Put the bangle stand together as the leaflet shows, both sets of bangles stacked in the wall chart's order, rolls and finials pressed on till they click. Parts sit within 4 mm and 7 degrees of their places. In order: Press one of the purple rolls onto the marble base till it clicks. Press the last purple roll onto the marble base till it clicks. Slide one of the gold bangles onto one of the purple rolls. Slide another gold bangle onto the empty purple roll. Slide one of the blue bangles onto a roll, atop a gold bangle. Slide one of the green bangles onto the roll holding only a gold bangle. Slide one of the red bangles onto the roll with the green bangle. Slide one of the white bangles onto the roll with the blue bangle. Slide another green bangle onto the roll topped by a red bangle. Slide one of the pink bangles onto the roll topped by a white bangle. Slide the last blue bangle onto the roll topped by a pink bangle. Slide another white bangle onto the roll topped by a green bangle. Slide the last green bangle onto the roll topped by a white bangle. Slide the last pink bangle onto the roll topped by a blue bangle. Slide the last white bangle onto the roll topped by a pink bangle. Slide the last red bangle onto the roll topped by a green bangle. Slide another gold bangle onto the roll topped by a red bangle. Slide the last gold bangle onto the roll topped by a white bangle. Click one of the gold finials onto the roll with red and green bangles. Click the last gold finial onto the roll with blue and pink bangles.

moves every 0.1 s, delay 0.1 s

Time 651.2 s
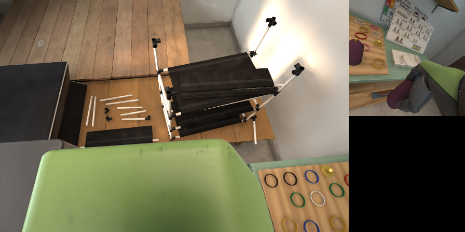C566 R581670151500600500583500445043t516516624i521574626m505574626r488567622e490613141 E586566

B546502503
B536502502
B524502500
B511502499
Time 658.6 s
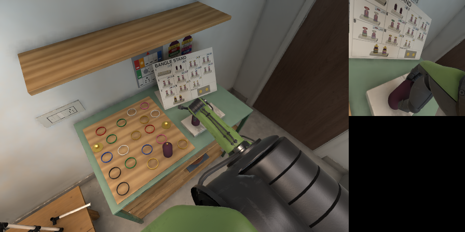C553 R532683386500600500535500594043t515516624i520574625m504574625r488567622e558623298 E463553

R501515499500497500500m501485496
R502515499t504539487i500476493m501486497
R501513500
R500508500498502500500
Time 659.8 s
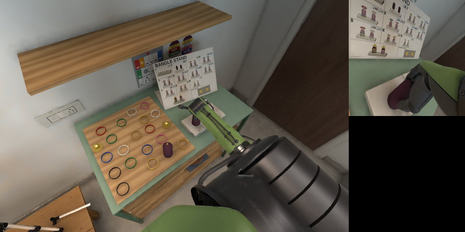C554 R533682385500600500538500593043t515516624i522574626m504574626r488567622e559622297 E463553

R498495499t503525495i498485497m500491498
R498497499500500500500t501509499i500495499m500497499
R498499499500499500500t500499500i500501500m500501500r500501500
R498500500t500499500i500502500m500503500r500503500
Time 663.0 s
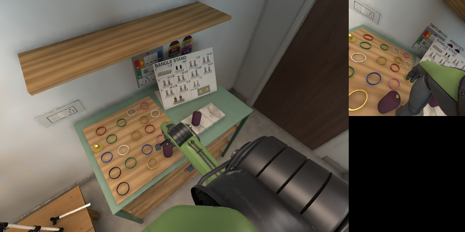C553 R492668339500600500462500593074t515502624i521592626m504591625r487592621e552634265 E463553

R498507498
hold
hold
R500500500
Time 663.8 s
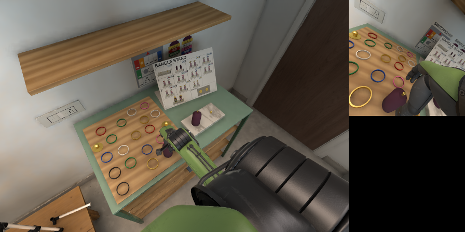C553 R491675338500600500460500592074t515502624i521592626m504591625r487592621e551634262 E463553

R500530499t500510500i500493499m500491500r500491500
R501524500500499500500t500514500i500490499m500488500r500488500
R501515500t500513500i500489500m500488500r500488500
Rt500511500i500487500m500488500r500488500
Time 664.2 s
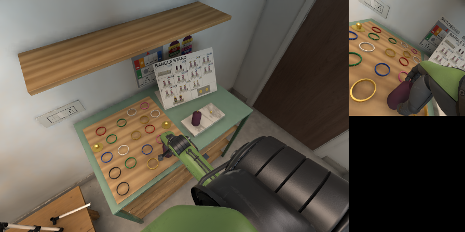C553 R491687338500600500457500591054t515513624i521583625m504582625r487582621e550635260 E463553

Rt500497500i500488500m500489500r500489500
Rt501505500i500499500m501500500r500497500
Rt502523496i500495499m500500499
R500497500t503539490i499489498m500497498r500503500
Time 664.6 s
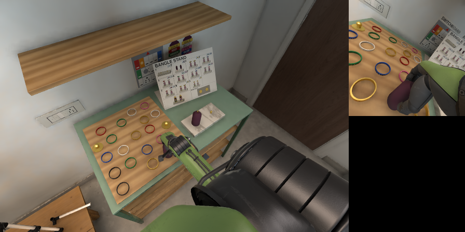C553 R491688338500600500457500590046t515514624i521576625m504576626r487573622e550635260 E463553

R500492500t503536489i499482496m500490497
R500484501500501500500t503534489i499474494m501483496r500498500
R501475503500503500500r500496500
R506469511498506498500t503534488
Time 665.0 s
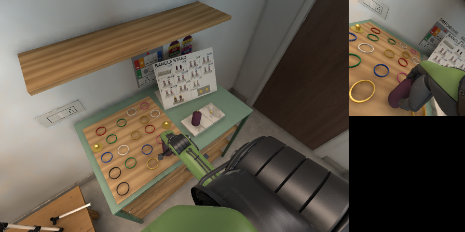C553 R491683338500600500459500591043t515520624i521578626m504578626r487573622e551635260 E463553

R513467521497511496500t503535488
R519470527496515496500
R524476528496517495500
R526481526496517494500
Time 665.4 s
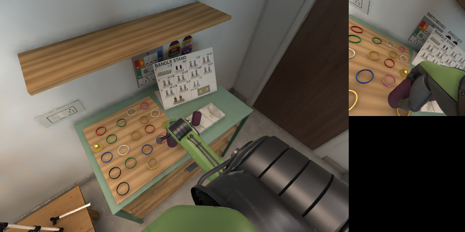C553 R498670347504600495476506597043t515520624i521578626m504577626r487571621e552633271 E463553

R527484524496517493500
R528486523497517493500
R529487523497518494500
R529487522498518494500
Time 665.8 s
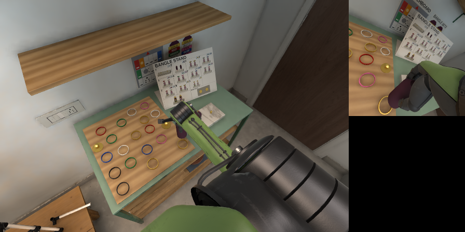C553 R510664357511599487502512599043t515520624i521578626m504577626r487571621e554630285 E463553

R530488521498517493500
R530488520498517493500
R530489520498517494500
R531490519499518494500
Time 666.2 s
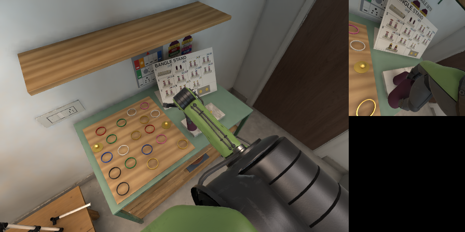C553 R522659365516597480529514595043t515520624i521578626m504577626r487571621e555625296 E463553

R532491518499518494500
R532492518500517495500
R532494518502517496500
R532496519503518497500
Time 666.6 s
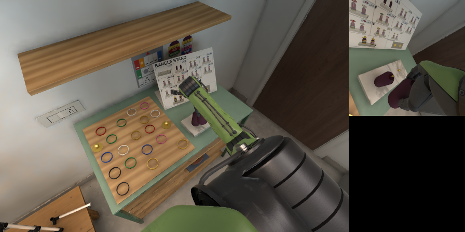C553 R535655373517595475554512583043t515520624i521578626m504577626r487571621e557619304 E463553

R530499521504518498500
R527502522506517500500
R525504522508517501500
R523506521509516502500
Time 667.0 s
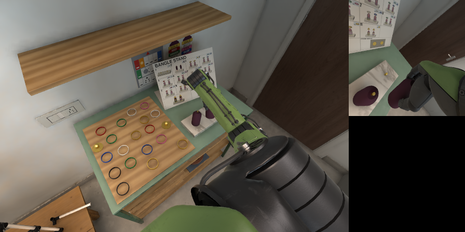C553 R547656383512597478575506566043t515520624i521578626m504577626r487571621e558614311 E463553

R523508520509516502500
R523511519510516502500
R523514519510515503500
R522519518510511503500
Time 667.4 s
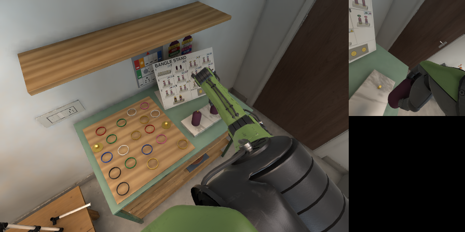C553 R557661392505599489588501547043t515520624i521577626m504577626r487571621e558611315 E463553

R519524514509505503500
R513524509507500502500
R505518503503496501500
R500510500501495500500
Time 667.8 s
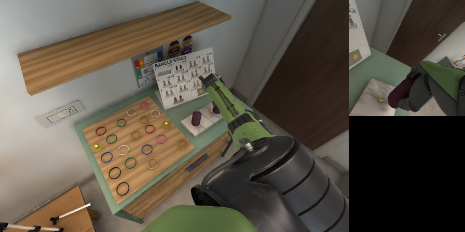C553 R564671398500600500591500541043t515520624i521577626m504577626r487571621e557610316 E463553

hold
hold
hold
R500500499
R499500501500498500500
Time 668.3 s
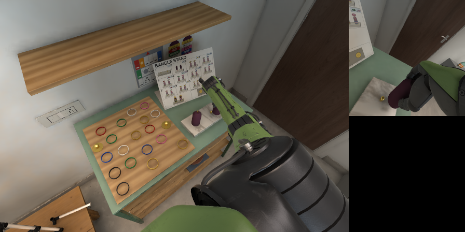C553 R564672398500600500590500544043t515520624i521577626m504577626r487571621e557610315 E463553

R496501504500494500500
R493502507500491500500
R492503509500488500500
R491504511500487500500
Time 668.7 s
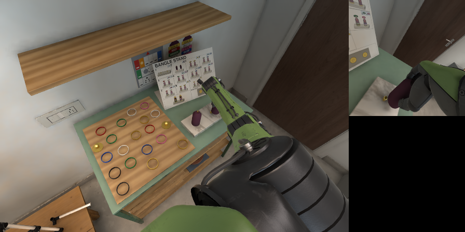C553 R562673400500600500585500553043t515520624i521577626m504577626r487571621e557611315 E463553

R490506511500487500500
R492507508501488500500
R495508505501492500500
R499509501500495500500
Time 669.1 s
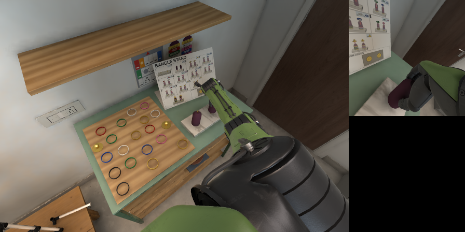C553 R558676404500600500574500568043t515520624i521577626m504577626r487571621e555611316 E463553

R499508500500496500500
R500508500500496500500
R500508500500496500500
R500508500500497500500
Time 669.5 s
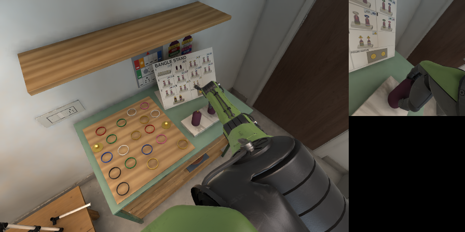C553 R558680405500600500569500572043t515520624i521577626m504577626r487571621e554611316 E463553

R500508499500497500500
R500508500501496500500
R500509500500496500500
R500511498500496500500
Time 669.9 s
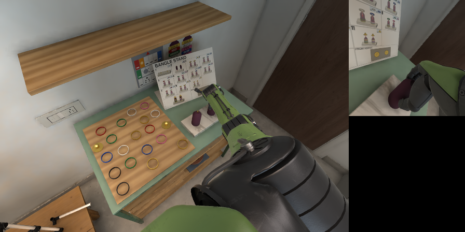C553 R558683405500600501565500576043t515519624i521577625m504577625r487571621e553612316 E463553

R501515498500496500500t502537488i499477495
R501517498499497500500
Rt504538487m501487497
R501512499498500500500
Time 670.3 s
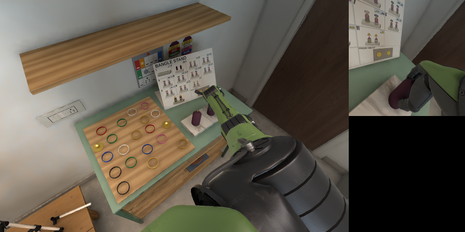C553 R558684407500600502562498579042t515519624i521576625m503576625r487571621e552611319 E463553

R502506499498503500500
R501500499498505500500
R501494499499506500500
R501492499500505500500
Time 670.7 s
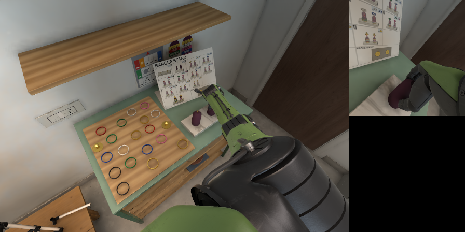C553 R558683405500600500565500576043t514519624i522577626m504577625r487571621e553611316 E463553

R501492500
hold
R500493500500501500500
hold
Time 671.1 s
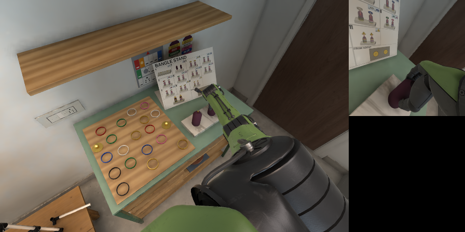C554 R558683404500600500567500574043t514519624i522577626m504577626r487571621e554612314 E463553

hold
R499496501500500500500t503520496i499488498m500493498
R499498501500499500500t501500500i500500501m500499500
R499499500500499500500t500499500i500502500m500502500r500502500
R499500500500499500500t500498500i500503500m500503500r500503500
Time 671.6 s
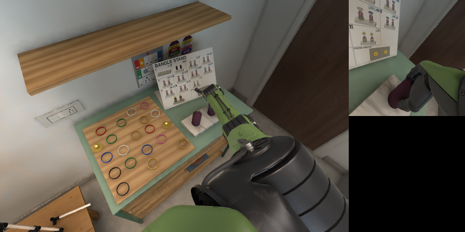C553 R558683405500600500567500575046t515517625i522578626m504578626r487571621e553612316 E463553

Rt500497500i500503500m500504500r500505500
R499501501t500491499i500507499m500507499r500510500
R499501500t500485499i499514499m500514499r500515500
Rt500488500i499510500m500510500r500515500
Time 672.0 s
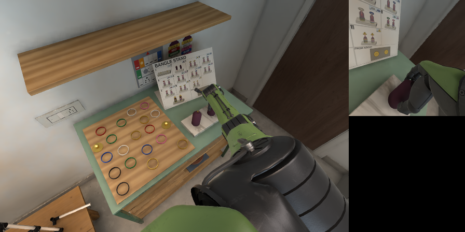C553 R558683405500600500566500575059t515510624i522584626m504584625r487580622e553611316 E463553

R499500499t500494500i499504500m500504500
hold
R500496500500502500500t501501500
R501489500500505500500
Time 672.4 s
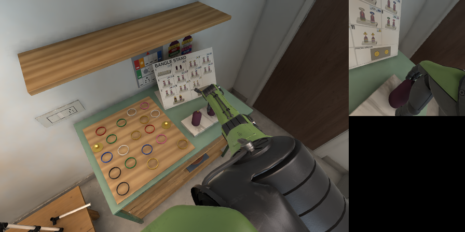C553 R558683405500600500566500575075t515502624i521591626m504591625r487592622e553612316 E463553

R501479500500508500500
R501468500500512500500
R495461500501514501500
R484461500502513502500
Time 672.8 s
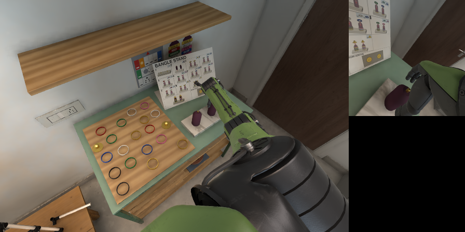C553 R558672405500600500576500564074t515502624i521591626m504591625r487592622e555610316 E463553

R471469500503507504500
R458483500505500507500
R450494499507494508500
R447500498507491509500
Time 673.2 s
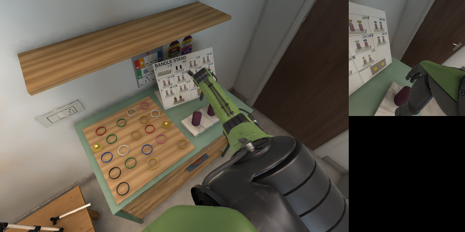C553 R544662405492599507581502559074t515502624i521591626m504591625r487592622e553611317 E463553

R447502497507490510500
R447503496508490510500
R447503495508489510500
R447502495508489511500
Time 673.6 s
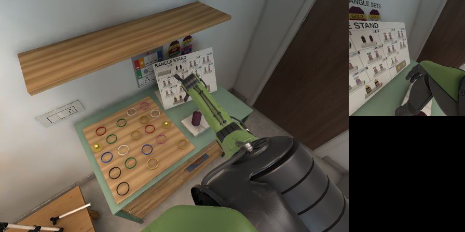C553 R521662404476596516570506571074t515502624i521591626m504591625r487592622e549616312 E463553

R448502493508489511500
R448502492508489511500
R448501491508489511500
R448501490509489512500
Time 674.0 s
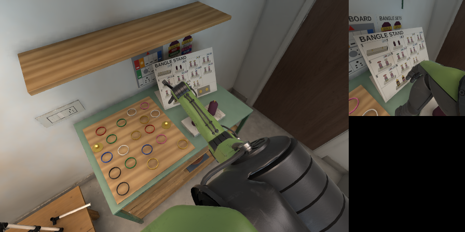C553 R498662401459589521556507582074t515502624i521591626m504591625r487592622e542622306 E463553

R449500488509489512500
R449499487509489511500
R451499487508490511500
R455499487508491510500
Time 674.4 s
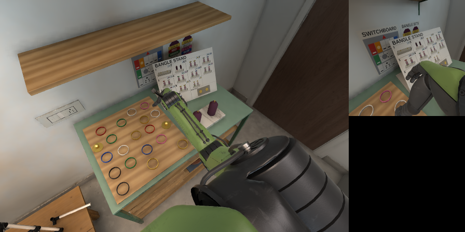C553 R475662396441577524541504591074t515502624i521591626m504591625r487592622e535626300 E463553

R462499489507493509500
R473499491505495506500
R484499494503497504500
R493500497
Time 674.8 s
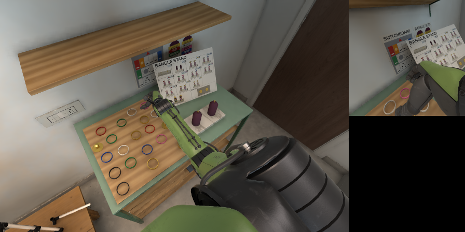C553 R461661392431568524532499595074t515502624i521591626m504591625r487592622e528629295 E463553

hold
hold
hold
R500503500e500503500
R500509500e500510500
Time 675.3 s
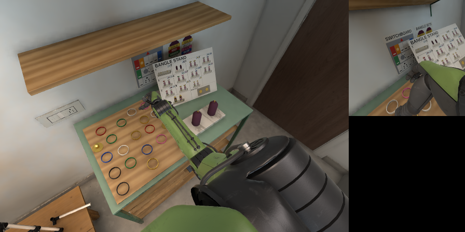C553 R460661392430567524532499595074t515502624i521591626m504591625r487592622e527629295 E463553

R500517500e500517500
R500523500e500521500
R500527500e499522500
R499525500e499522500
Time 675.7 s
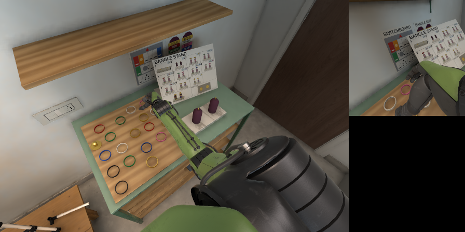C553 R460662392430567524532499595074t515502624i521591626m504591625r487592622e527628295 E463553

R499522500e500522500
R500521500e500522500
R500522500e500522500
R500521500e500522500
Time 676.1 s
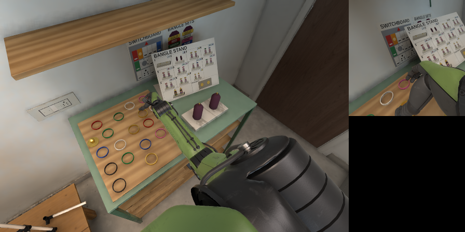C553 R460662392430567524532499595074t515502624i521591626m504591625r487592622e527628295 E463553

R500521500e500522500
R500521500e501521500
R500518500e501521500
R500512500e501518500
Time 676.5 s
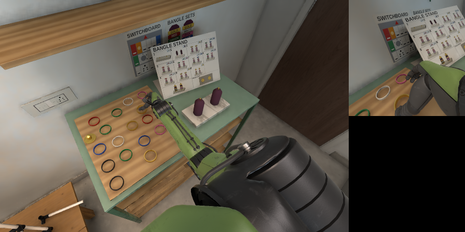C553 R460662392430567524532499595074t515502624i521591626m504591625r487592622e527628295 E463553

hold
hold
hold
hold
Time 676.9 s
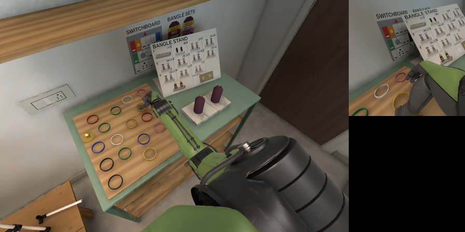C553 R460660392430567524532499595074t515502624i521591626m504591625r487592622e527629295 E463553

hold
Ri500501500m500498500
Rt500496500i498505500m500486497r500492499
Rt500491500i496510499m501465481r500471490
Rt500488499i495512498m502460462r502454468
Rt500490498i496509498m502472460r503461454
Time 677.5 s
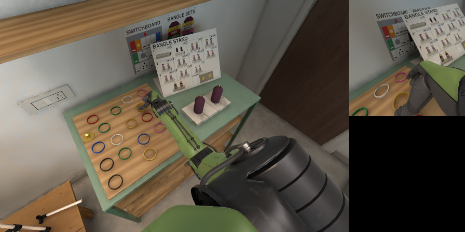C553 R460661392430567524532499595072t515497624i519597625m504572619r487578619e527629295 E463553

Rt500495499m501488475r503481459
Rm500497491r501496478
Rm500499494
Rm500500495r500500497
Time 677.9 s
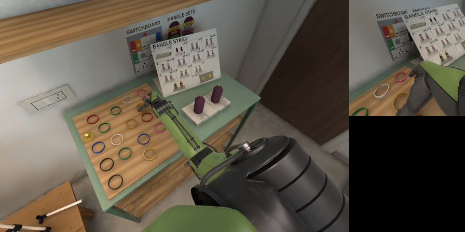C553 R460661392430567524532499595072t515488623i515606623m506544579r490540569e527629295 E463553

Rr500500499
R499501500t500512501i500486502
R496503500500499500500t500516501i500482502
R494505501t500514501
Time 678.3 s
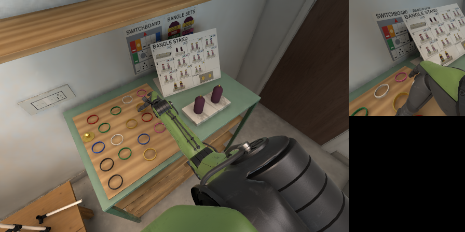C553 R460661392430567524532499595066t515491624i515602625m506544575r490540566e527629295 E463553

R493506502500499500500t500505501m500500499r500500499
R494507502500499500500t500502500m501500500r499500500
R495507501r499500500
R495507501500499500500r500500501
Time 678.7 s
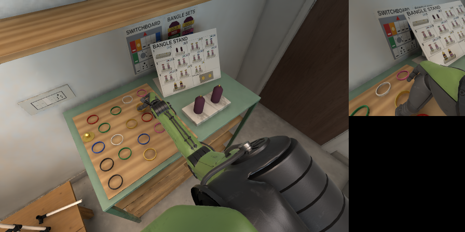C553 R457663392429567523530499595047t515504625i515588625m506544574r490540566e524628296 E463553

R495508501r501500500
R496508501m499500500
R498509501500499500500
R499509500
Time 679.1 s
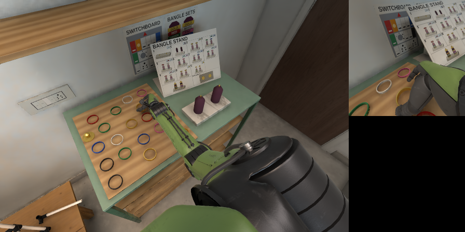C553 R455667393429567522529499596046t515505624i515588625m507544574r490540566e522628297 E463553

R500509500
R500509500t500507500i500493500
R500508500t500512500i500488500
R500506500
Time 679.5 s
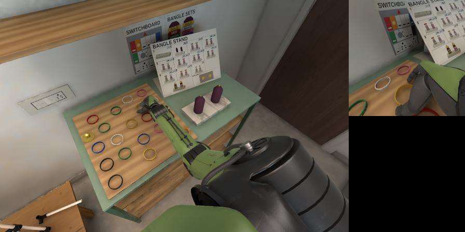C553 R455671393429567522529499596043t515506624i515586625m506544574r490540566e521627297 E463553

Rt500501500i500498500m500500499
Rt500506500i501495500m500500497r500500497
Rt499508499i500492499
Rt499510499i500489499m501500497r500500497
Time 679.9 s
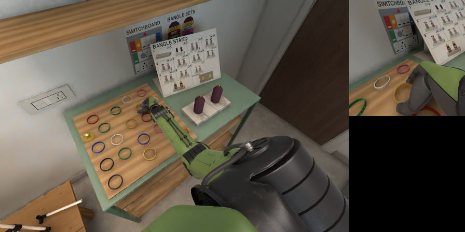C553 R455672393429567522529499596037t516511625i515582626m506544573r490540565e520627297 E463553

R500499500t499511499m501500497r500500497
R500495500i501489499m500500497
R501487500m500500497r500500497
R503477500501501500500t501511499m500500497r500500497
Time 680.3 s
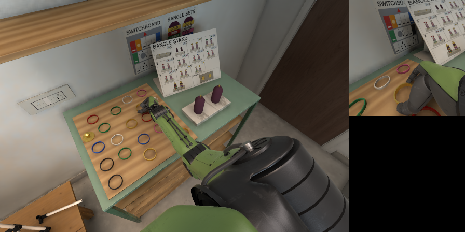C553 R455671393429567522529499596036t515511624i515581625m507544569r490540561e521627297 E463553

R511472499503501501500
R526471496507501501500m500500497r500501498
R538473494509501502500
R545476494510501503500
